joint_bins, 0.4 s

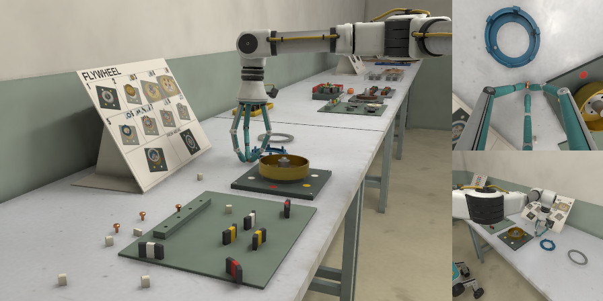R joints 97 61 -92 75 96 -86 -110, 640 -516 13, -1 10 -100, -55 83 9, 15, tips 0 -14 202, 8 5 200, -16 9 200. Torso joints 254. Base. Camera 207 598 356, 39 -88 -26, -91 -41 0

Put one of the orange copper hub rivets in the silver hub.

133 127 121 138 130 134 169 20 128 129 129 128 127 127 128 128 128 128 128 128 128
